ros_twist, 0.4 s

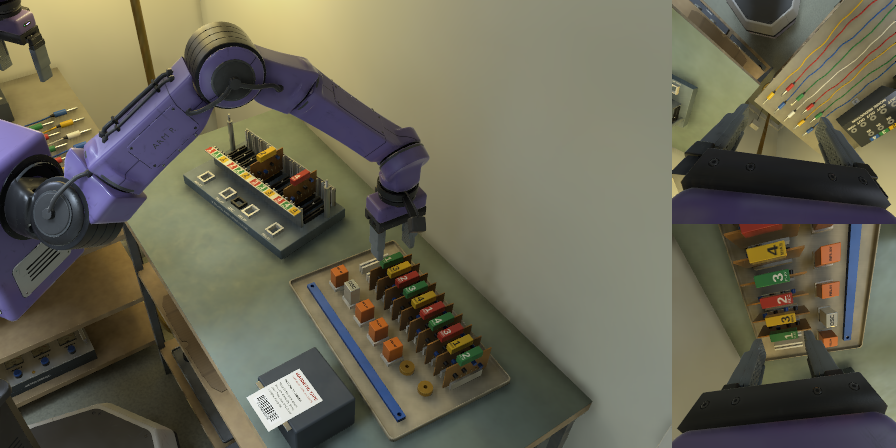R 417 -597 116, 0 0 -100, -79 61 0, 55. L 443 217 266, 0 0 -100, 0 100 0, 94. Base. Camera -435 -858 1018, 66 29 -69, 40 -91 0

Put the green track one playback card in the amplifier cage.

right_twist: {linear: {x: 0.000, y: -0.001, z: -0.055}, angular: {x: 0.00, y: 0.00, z: 0.00}}
right_gripper: {position: 0.055}
left_twist: {linear: {x: 0.000, y: 0.000, z: 0.000}, angular: {x: 0.00, y: 0.00, z: 0.00}}
left_gripper: {position: 0.094}
cmd_vel: {linear: {x: 0.000, y: 0.000}, angular: {z: 0.000}}
